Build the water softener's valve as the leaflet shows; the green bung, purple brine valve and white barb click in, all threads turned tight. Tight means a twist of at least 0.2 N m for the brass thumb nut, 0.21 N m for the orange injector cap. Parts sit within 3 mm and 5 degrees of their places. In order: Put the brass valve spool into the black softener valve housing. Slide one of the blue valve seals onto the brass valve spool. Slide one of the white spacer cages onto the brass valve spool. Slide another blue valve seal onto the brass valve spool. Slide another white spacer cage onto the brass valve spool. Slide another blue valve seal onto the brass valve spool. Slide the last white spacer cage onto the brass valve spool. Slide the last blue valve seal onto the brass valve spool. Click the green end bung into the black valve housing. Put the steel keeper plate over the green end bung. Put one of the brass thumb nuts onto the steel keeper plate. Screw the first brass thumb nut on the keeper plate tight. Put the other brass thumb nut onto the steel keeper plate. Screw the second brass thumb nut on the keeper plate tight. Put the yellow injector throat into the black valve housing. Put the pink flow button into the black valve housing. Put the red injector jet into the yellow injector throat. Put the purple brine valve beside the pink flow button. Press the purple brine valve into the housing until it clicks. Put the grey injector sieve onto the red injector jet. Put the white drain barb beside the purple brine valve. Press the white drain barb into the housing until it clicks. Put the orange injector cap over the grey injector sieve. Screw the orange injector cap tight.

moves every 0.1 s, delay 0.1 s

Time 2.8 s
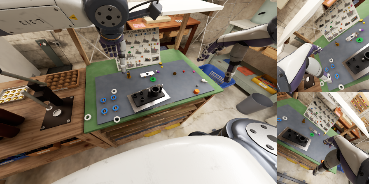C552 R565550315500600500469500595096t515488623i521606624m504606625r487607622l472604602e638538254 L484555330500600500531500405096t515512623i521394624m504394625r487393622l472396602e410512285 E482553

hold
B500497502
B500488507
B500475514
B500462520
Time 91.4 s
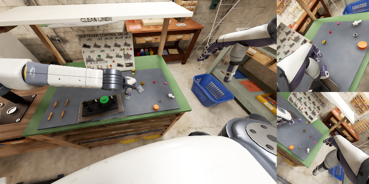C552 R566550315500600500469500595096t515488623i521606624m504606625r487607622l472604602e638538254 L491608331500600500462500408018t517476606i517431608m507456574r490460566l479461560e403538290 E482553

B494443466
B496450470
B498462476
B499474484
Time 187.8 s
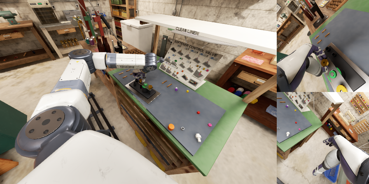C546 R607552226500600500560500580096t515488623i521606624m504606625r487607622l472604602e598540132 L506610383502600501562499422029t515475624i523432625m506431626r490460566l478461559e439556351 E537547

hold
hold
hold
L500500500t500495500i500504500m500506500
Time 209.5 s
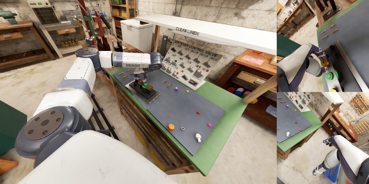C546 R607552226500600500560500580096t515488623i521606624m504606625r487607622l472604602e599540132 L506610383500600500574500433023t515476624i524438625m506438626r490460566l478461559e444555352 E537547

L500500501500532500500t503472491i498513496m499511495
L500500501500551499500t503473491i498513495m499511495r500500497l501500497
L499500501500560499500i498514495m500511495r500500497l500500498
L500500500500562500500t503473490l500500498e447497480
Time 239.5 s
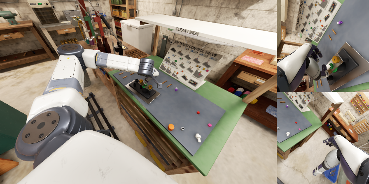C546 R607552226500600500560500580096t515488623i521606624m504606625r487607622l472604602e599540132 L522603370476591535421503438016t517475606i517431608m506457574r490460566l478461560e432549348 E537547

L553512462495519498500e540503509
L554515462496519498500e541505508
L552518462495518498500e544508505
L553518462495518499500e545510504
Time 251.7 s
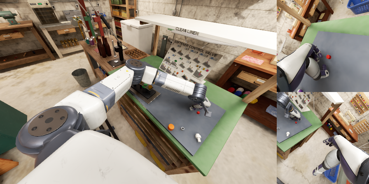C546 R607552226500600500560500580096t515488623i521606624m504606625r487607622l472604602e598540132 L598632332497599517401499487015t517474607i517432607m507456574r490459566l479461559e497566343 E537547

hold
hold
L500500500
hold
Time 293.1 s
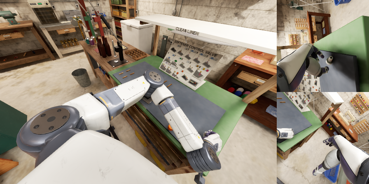C546 R607552226500600500560500580096t515488623i521606624m504606625r487607622l472604602e598540132 L583629290510571570401500515021t515478624i515428626m506456574r490460566l479461559e515572330 E537547

L500512500e496514499
hold
L500503500
hold
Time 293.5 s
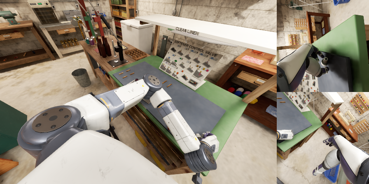C546 R607552226500600500560500580096t515488623i521606624m504606625r487607622l472604602e598540132 L584633290510571570401500515021t515478624i515428626m506456574r490460566l479461559e514576330 E537547

hold
hold
Lt500494500i500506500
hold
Li500506500
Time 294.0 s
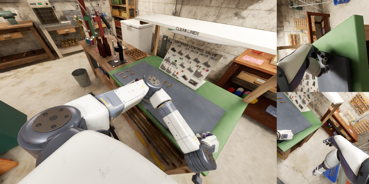C546 R607552226500600500560500580096t515488623i521606624m504606625r487607622l472604602e599540132 L583633290510571570401500515020t515477624i515429626m506456574r490460566l479461559e514576329 E537547

Lt500496500i500506500
Lt500496500i500506500
Lt501500500i500502500
Lt501494498i501508497m500500499
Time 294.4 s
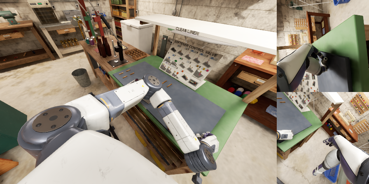C546 R607552226500600500560500580096t515488623i521606624m504606625r487607622l472604602e599540132 L584633290510571570401500515012t515472625i515435626m506456574r490460566l479461559e514576329 E537547

Lt501487496i502514495m500500497r500500497l500500498
Lt501482494i503517494l501500497
Lm500500497r500500497
L500496500t501482495m500500497r500500497l501499497
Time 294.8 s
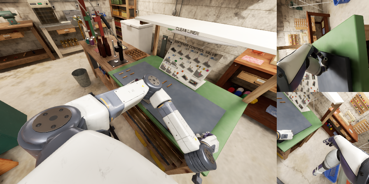C546 R607552226500600500560500580096t515488623i521606624m504606625r487607622l472604602e599540132 L584633290510571570401500515010t515472624i515437625m506456572r490460563l479461557e514576329 E537547

L500490500m500500497r500500497
L497483504498499500500m500500497r500500497l500500498
L493481511496497501500m500500497r500500497l500500498
L485478523492494501500
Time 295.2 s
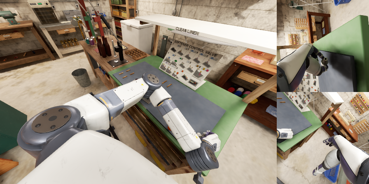C546 R607552226500600500560500580096t515488623i521606624m504606625r487607622l472604602e598540132 L583629291510572569401500514010t515471624i516437625m507456568r490460560l479460554e513575330 E537547

L475476536487491501500t502483495m500500497r500499498l500499498e460486532
L467474547482489501500e443485538
L463472553480488501500m500500497r499499498e431483538
L462472556479487500500e423484533
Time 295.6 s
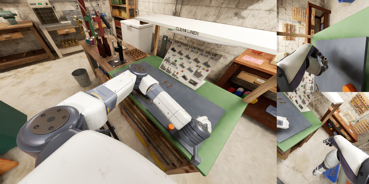C546 R607552226500600500560500580096t515488623i521606624m504606625r487607622l472604602e598540132 L572620305501584555400500502010t515471624i516437625m507456565r491459558l479460552e499570342 E537547

L461473557479486499500m500499498r499499499l500499499e420484525
L460474556479486498500
L460475556479487497500
L460476557479487496500r500498499
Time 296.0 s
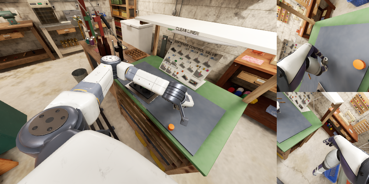C546 R607552226500600500560500580096t515488623i521606624m504606625r487607622l472604602e598540132 L557610326495596528401500484010t515471624i516437625m507455562r490459556l478459551e468564352 E537547

L459477558479486495500
L459478558480486494500e433490488
L458480558480486493500e438491484
L457482558480486492500e446493482
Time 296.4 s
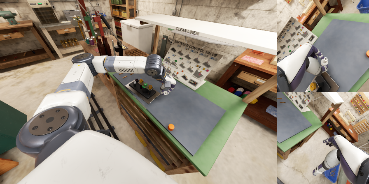C546 R607552226500600500560500580096t515488623i521606624m504606625r487607622l472604602e598540132 L541601347500600500406500466010t515471624i516437625m507455562r490457556l478458551e438561350 E537547

L457486557480487491500e456496482
L457491559480486490500
L456498559481486489500
L455506559481486488500
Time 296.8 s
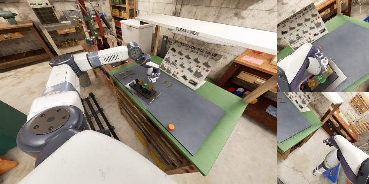C546 R607552226500600500560500580096t515488623i521606624m504606625r487607622l472604602e598540132 L524596370515595474414500449010t515471624i516437625m507455562r490457556l478458551e420559343 E537547

L455512557482486487500
L458521554484487487500
L462533548486488488500
L467541542488489489500
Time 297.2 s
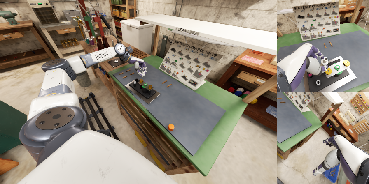C546 R607552226500600500560500580096t515488623i521606624m504606625r487607622l472604602e599540132 L508601391537583458425500434010t515471624i516437625m507455562r490457556l478458551e413562339 E537547

L473544534490491491500
L480537525493494493500e511516504
L488529516496496496500e510511504
L494517508499498498500
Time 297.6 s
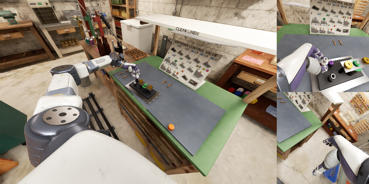C546 R607552226500600500560500580096t515488623i521606624m504606625r487607622l472604602e599540132 L498616403551572453432500426010t515471624i516437625m507455562r490457556l478458551e416569339 E537547

hold
hold
hold
hold
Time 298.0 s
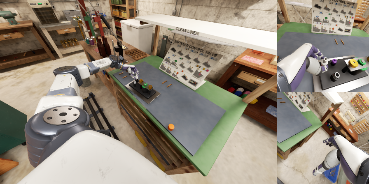C546 R607552226500600500560500580096t515488623i521606624m504606625r487607622l472604602e599540132 L497619405552571453433500426010t515471624i516437625m507455562r490457556l478458551e417570340 E537547

L500502500
L501505500500500501500
L501507500
L500508500
hold
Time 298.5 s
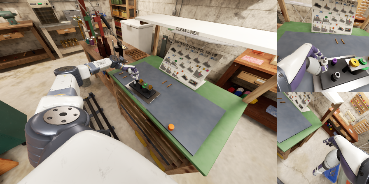C546 R607552226500600500560500580096t515488623i521606624m504606625r487607622l472604602e599540132 L498621405552571453433500426010t515471624i516437625m507455562r490457556l478458551e418571340 E537547

L500502500
hold
hold
Lt501491498i501508498
Lt499500500i500501500
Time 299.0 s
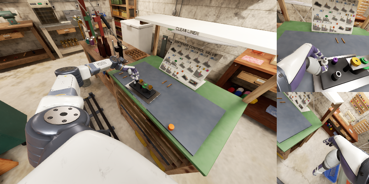C546 R607552226500600500560500580096t515488623i521606624m504606625r487607622l472604602e599540132 L497622405552572453433499426010t515471624i516437625m507455562r490457556l478458551e418572340 E537547

Lt500502500i500498500
Lt500504500i500496500
hold
hold
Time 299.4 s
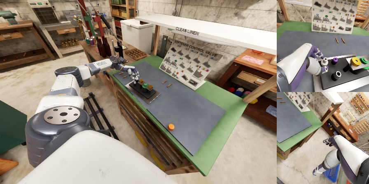C546 R607552226500600500560500580096t515488623i521606624m504606625r487607622l472604602e599540132 L497622405552572453433499426015t515475624i515434625m507455562r490457556l478458551e418571340 E537547

Li500498500m500501505r500502504l500500503
Lm500501506r500501504l500501503
L500499500502500502500m500500507r500502507l501502506
L501497500505500505500m500500506r500500504l500501503
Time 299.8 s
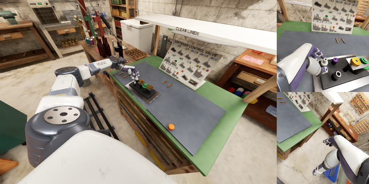C546 R607552226500600500560500580096t515488623i521606624m504606625r487607622l472604602e599540132 L497622405552572453433499426017t515476624i515431625m507456566r490458559l478459553e418571340 E537547

L501495499509500510500m500500502r500500503l500500503
L502494497514500516500m499500502r500500502l500500502
L503493496518500521500m499500502r500500502
L504493496521500523500r500500502
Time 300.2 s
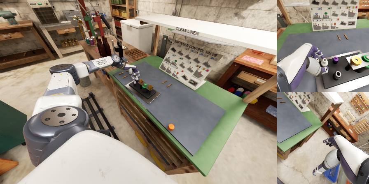C546 R607552226500600500560500580096t515488623i521606624m504606625r487607622l472604602e599540132 L498621404539585464433499425018t515476624i515431625m506456571r490459564l478460558e415568339 E537547

L504494496521500523500m500500502r500500502l501500501
L504496497520500522500r500501501
L503497498517500519500r500501501
L502498499513500514500m500500501l500501501
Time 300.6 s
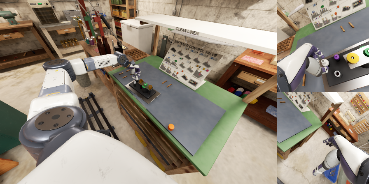C546 R607552226500600500560500580096t515488623i521606624m504606625r487607622l472604602e599540132 L498619404511599490434500425018t515476624i515431625m506456573r490459566l479460559e413562339 E537547

L501499499508500509500
hold
hold
hold
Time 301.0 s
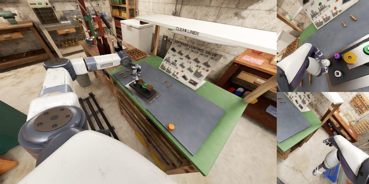C546 R607552226500600500560500580096t515488623i521606624m504606625r487607622l472604602e599540132 L498619404500600500434500425017t515476624i515431625m506456574r490460566l479461560e414561339 E537547

hold
Lt500495500i499505500
hold
Li500505500
Lt500496500i500506500
Lt500496500i501506500
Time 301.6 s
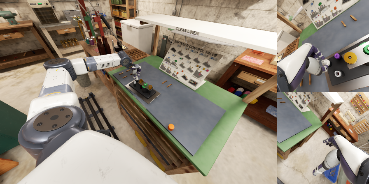C546 R607552226500600500560500580096t515488623i521606624m504606625r487607622l472604602e599540132 L498619404500600500434500425011t515472624i515435626m506456574r490460566l479461560e414561339 E537547

Lt500496500i501506500
Lt500496500i501506500
Lt500496500i500506500
Lt501500500i500502499
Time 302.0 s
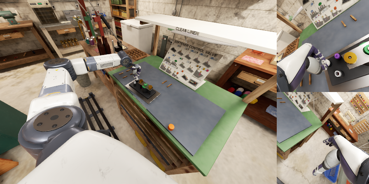C546 R607552226500600500560500580096t515488623i521606624m504606625r487607622l472604602e599540132 L498619404500600500434500425004t515467624i516441626m506456574r490460566l479461560e414561339 E537547

Lt501496499i501506498m500500499r500500499l500500499
Lt501491497i502510496m500500497r500500497l501500498
Lt501488496i502512496l501500497
L500501500m500500497r500500497
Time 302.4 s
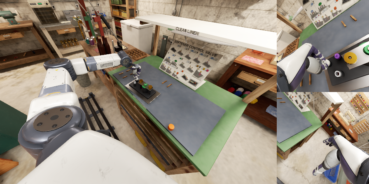C546 R607552226500600500560500580096t515488623i521606624m504606625r487607622l472604602e599540132 L498619404500600500434500425002t515467624i516443626m506456573r490460565l479461559e414561339 E537547

L500504500t500489497i502513496m500500497r500500497l501499497
L500508500m500500497r500500497
L499511499i502513495m500500497r500500497l500500498
L499514499m500500497r500500497l500500498
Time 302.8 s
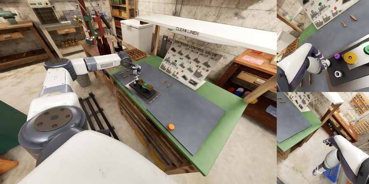C546 R607552226500600500560500580096t515488623i521606624m504606625r487607622l472604602e599540132 L498619405500600500434500425001t515466624i516443626m506456569r490460561l479460555e414561340 E537547

L499517499
L499518499t501489497m500500497r500499497l500499498
L499518499
L499517499m500500497l500499498
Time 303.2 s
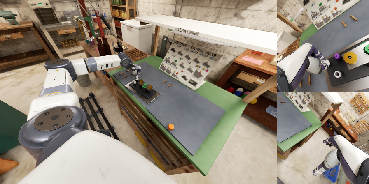C546 R607552226500600500560500580096t515488623i521606624m504606625r487607622l472604602e599540133 L498620405501600501434502425002t515466624i516443626m506456566r490460558l479460553e414562341 E537547

L499513499e501498501
L499508499m500499498r500499499l500499499
L499503499
L499499499
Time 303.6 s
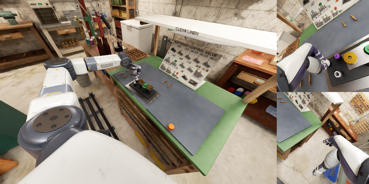C546 R607552226500600500560500580096t515488623i521606624m504606625r487607622l472604602e599540132 L498620405501600501434501425002t515466624i516443626m506455563r490459556l478459551e414561340 E537547

L499496499r499498499
L500495499
L500495499
hold
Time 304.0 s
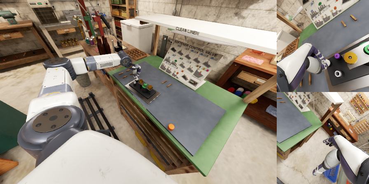C546 R607552226500600500560500580096t515488623i521606624m504606625r487607622l472604602e599540132 L498619404500600500434500425002t515465624i516443626m506455563r490457556l478459551e414560339 E537547

hold
Lt500495498i501507498
Lt500499500i500499500
Lt500502500i500498500
Lt500504500i499496500
Lt500507500i499493500m500500502r500501502l500501501
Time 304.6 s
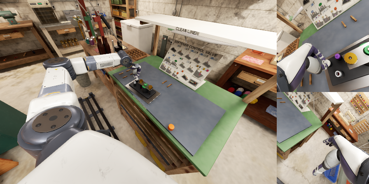C546 R607552226500600500560500580096t515488623i521606624m504606625r487607622l472604602e599540132 L498618404500600500434500425004t515467624i516440626m506455563r490457556l478459551e414560339 E537547

Lt500505500i499494499m500502506r501504503l501503503
Lt501502500m500501504r500501505l501502505
Li500499500m500501507r500501504
L500496500m500500505r500500506l500500502
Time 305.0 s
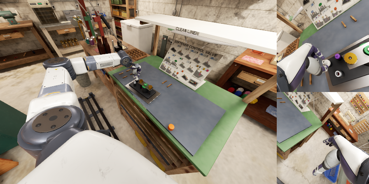C546 R607552226500600500560500580096t515488623i521606624m504606625r487607622l472604602e599540132 L498618404500600500434500425012t515472624i515434625m506456568r490459560l479461555e414560339 E537547

L500489500m500500505l500499503
L500484500502503502500r500500504
L500487499504508505500m500500502l500500503
L501491499508514507500
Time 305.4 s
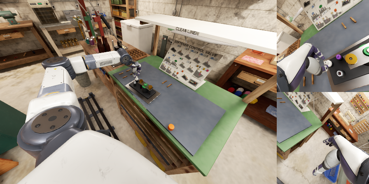C546 R607552226500600500560500580096t515488623i521606624m504606625r487607622l472604602e599540132 L498614404498600501432500427011t515472624i515434626m507456573r490460565l478460558e414559339 E537547

L502495498511518509500
L502497498513520510500
L501498497513520509500
L500499498512518507500
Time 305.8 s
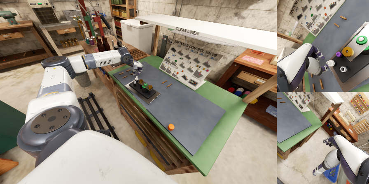C546 R607552226500600500560500580096t515488623i521606624m504606625r487607622l472604602e599540132 L498612404488598518416500446011t515472624i515434626m507457574r490460566l478461559e414559339 E537547

L500500498509513505500
L500501499506508503500
hold
hold
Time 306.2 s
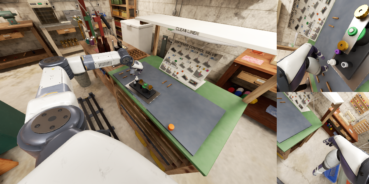C546 R607552226500600500560500580096t515488623i521606624m504606625r487607622l472604602e599540132 L498611404486594531408500460011t515472624i515434626m507457574r490460566l478461559e412559338 E537547

hold
B501502499
B503509497
R500500501 L500500501 B505518493
B507529489
